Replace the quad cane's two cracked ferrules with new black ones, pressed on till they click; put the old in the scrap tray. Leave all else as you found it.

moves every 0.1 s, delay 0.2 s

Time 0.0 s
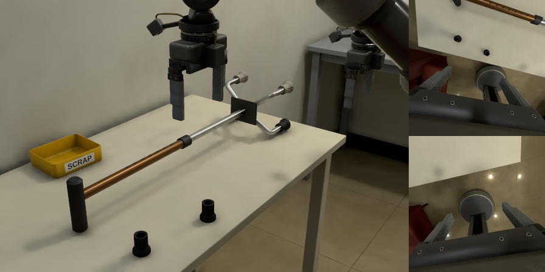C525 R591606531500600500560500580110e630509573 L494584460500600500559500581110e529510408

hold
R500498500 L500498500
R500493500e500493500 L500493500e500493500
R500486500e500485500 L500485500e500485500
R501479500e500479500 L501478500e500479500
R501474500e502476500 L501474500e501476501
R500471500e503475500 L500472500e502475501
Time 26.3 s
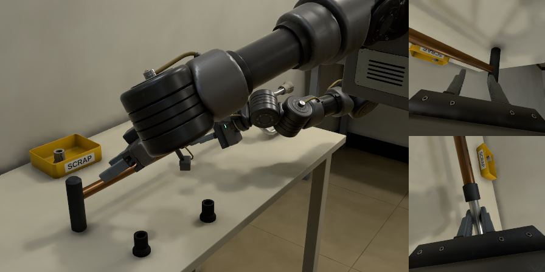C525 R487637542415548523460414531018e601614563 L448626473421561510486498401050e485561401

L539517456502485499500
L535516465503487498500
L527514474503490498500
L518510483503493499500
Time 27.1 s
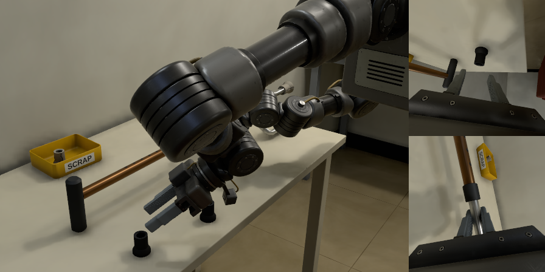C525 R487637542415548523460414531018e601614563 L470635446422561488515500401050e490559394

L496509499
L490519497
L486527497500499499500
L485529496
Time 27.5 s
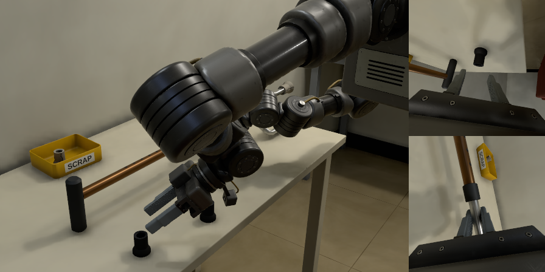C525 R487637542415548523460414531018e601614563 L470636445422561488515500401050e490560394

L489524497
L492516498
L496508498499500500500
hold
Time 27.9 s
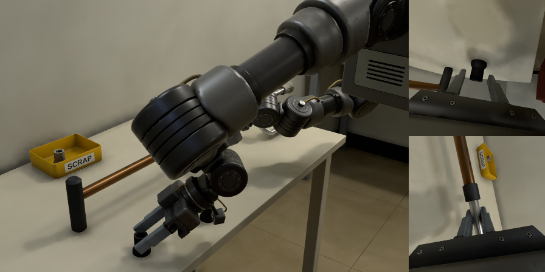C525 R487637542415548522460414531018e601614563 L464647444423562488516500401050e488569400

L500500499
L501500500500500500460
L500500500500500500460
L500499500500500500460
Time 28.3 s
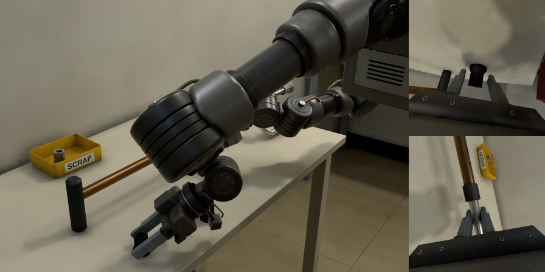C525 R487637542415548522460414531018e601614563 L463649444423562487516499401050e488572403

hold
L501499500500500500465
hold
hold
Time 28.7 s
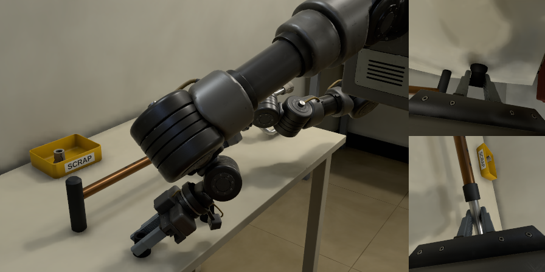C525 R487637542415548522460414531018e601614563 L463649444423562487516499401027e488571403

hold
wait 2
L501489500
L500477501501500500500
L496466509505500499500
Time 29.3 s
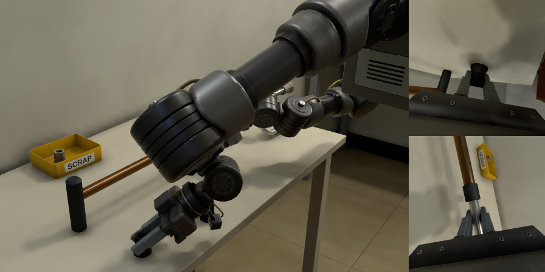C525 R487637542415548522460414531018e601614563 L463649444423562487516499401026e488571403

L494462519510501497500
L489464535518502494500e497453487
L486469553525504491500
L488472566529506488500
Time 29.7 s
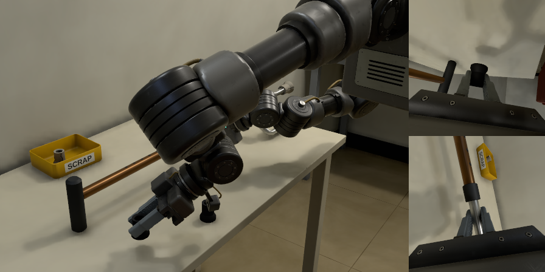C525 R487637542415548523460414531018e601614563 L462638447424564491516505401026e488558395

L494473571529508487500
L502473571527509486500
L508473571526511486500
L514474570524512486500
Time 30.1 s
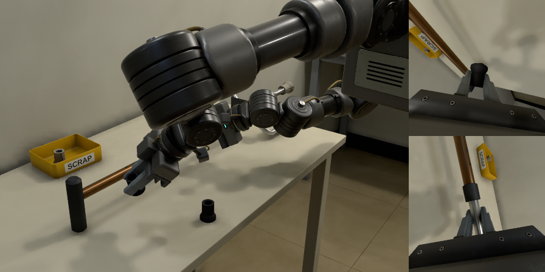C525 R487637542415548523460414531018e601614563 L458627469435573520513537408026e487548395

L518475569521512485500
L523476568519512484500
L526477567517513484500
L528479563514513485500
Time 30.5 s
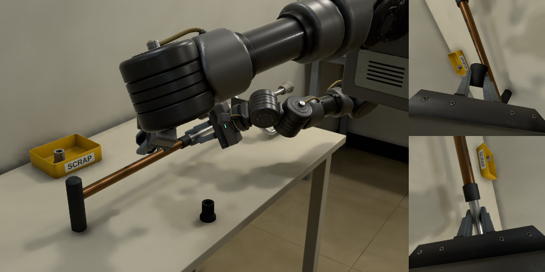C525 R487637542415548523460414531018e601614563 L463618497455573552510562422026e485553398

L531480562511512485500e485530541
L533481561509511485500
L534482560507511485500
L535483559505510485500
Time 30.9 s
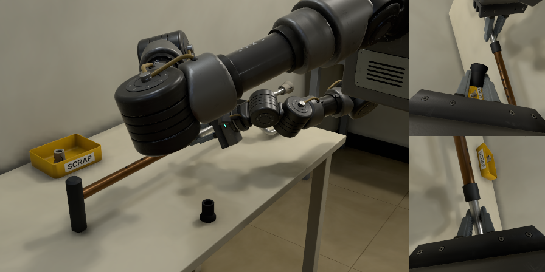C525 R487637542415548523460414531018e601614563 L474609523481567572513574434026e480566411

L535485558502509486500
L536487558501508487500
L536490557499506488500
L537492556498504489500
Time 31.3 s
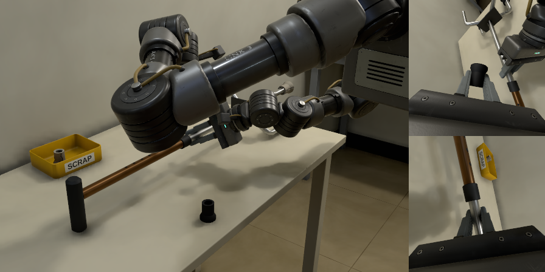C525 R487637542415548523460414531018e601614563 L488602546505563577519575437026e475575435

L537494556496502489500
L537498556495499490500
L537501555494497491500
L537504555494495492500
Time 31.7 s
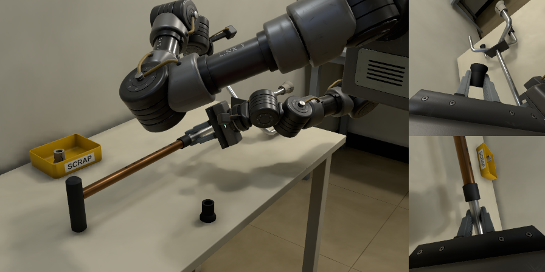C525 R487637542415548523460414531018e601614563 L503599569521564574527569433026e475578463

L536507555495493493500
L535511556495489493500
L534515555496487494500
L532518555497484494500
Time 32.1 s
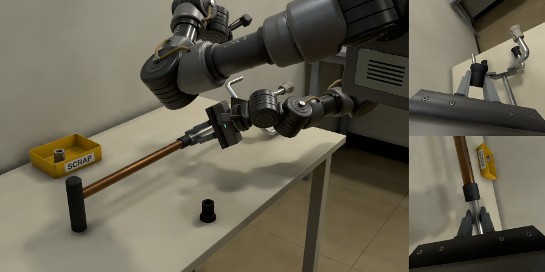C525 R487637542415548523460414531018e601614563 L518601591524567570539560430026e482578490

L530521554498481494500
L522525548500481495500
L511530540501484497500
L497531526501490499500
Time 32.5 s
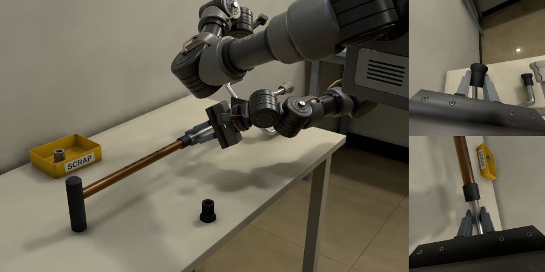C525 R487637542415548523460414531018e601614563 L531608613516569571557552436026e497580511

L489528513
L487520504
L489513498
L494505497
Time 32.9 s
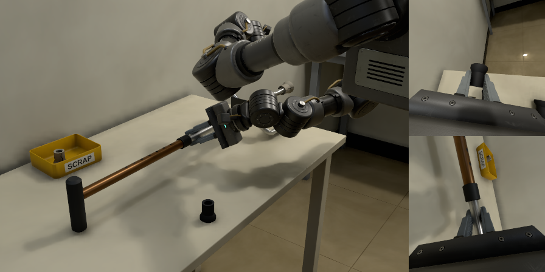C525 R487637542415548523460414531018e601614563 L533619626507569572568550446026e506584517

L497502498
hold
hold
hold
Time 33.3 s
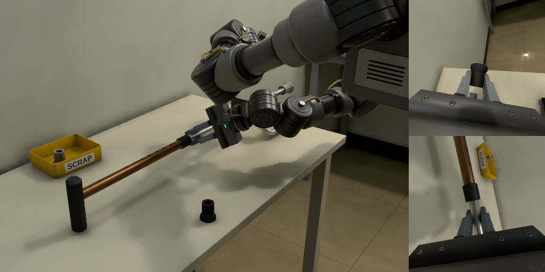C525 R487637542415548523460414531018e601614563 L530623625507568573568550446026e505586515

L498500497
L496500495500500499500
L495500494
L496499495
L497499495
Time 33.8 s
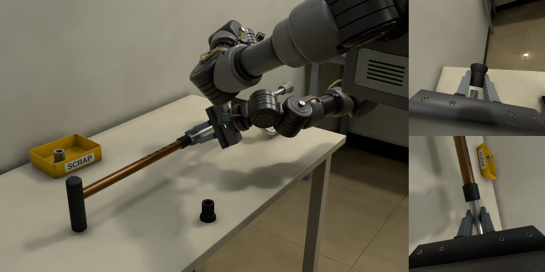C525 R487637542415548523460414531018e601614563 L529623624507568573568550446026e505586514

L497500495
L496500495
L496500494
L496500494
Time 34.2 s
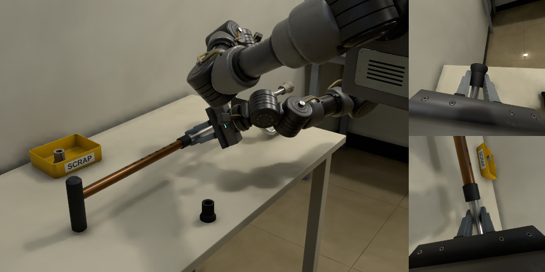C525 R487637542415548523460414531018e601614563 L527623622508568573568550446026e503587512

L497500494
L498500496
hold
hold
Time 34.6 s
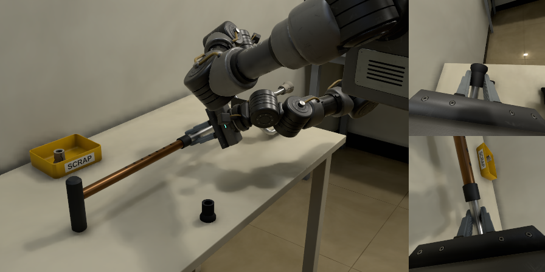C525 R487637542415548523460414531018e601614563 L526623620508568573568550446026e502587510

hold
L498500496
R501498500 L495500493
R503498503 L493500491
R505498506 L493500491
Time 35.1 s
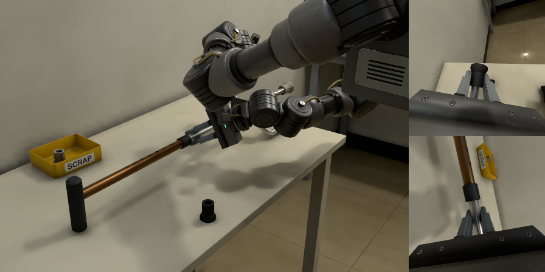C525 R487637542415548523460414531018e601614563 L525623619508568573568550446026e501587509

R507498510 L493500491
R508499514 L492501489
R507499515 L492502488
R507499516 L491503487
